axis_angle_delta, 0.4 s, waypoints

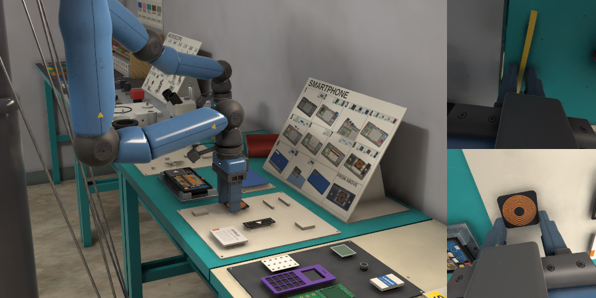R 391 -191 19, 2 1 -100, 0 -100 -1, 51. L 637 391 9, 4 0 -100, -2 -100 0, 17. Base. Camera -170 -1396 585, 39 87 -31, 91 -41 0

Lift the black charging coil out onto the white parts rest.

right position: 0.0 0.0 0.1; gripper: 5.9
left position: -0.1 0.0 0.1; rotation: -0.15 -0.17 -0.97 0.1; gripper: 1.8
base: 0.0 0.0 0.0
